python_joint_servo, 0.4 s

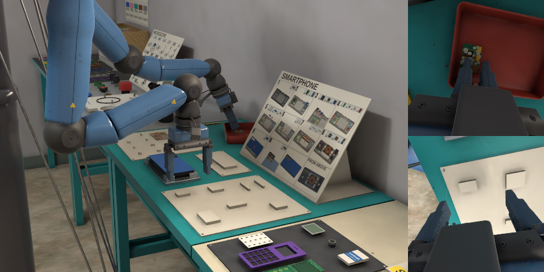R joints -5 -16 125 0 -109 -85, 329 -196 68, 0 0 -100, 100 0 0, 94. L joints 8 33 53 12 -66 -34, 697 254 30, 36 -15 -92, -39 -92 0, 17. Torso joints 702. Base. Camera -170 -1396 585, 39 87 -31, 91 -41 0
right.servo_j([-0.083, -0.277, 2.178, -0.004, -1.898, -1.490])
right.gripper.move(0.094)
left.servo_j([0.133, 0.572, 0.919, 0.218, -1.148, -0.587])
left.gripper.move(0.017)
torso.move(0.702)
base.move(0.000, 0.000, 0.000)

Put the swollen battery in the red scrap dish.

left.servo_j([0.133, 0.558, 1.034, 0.210, -1.248, -0.564])
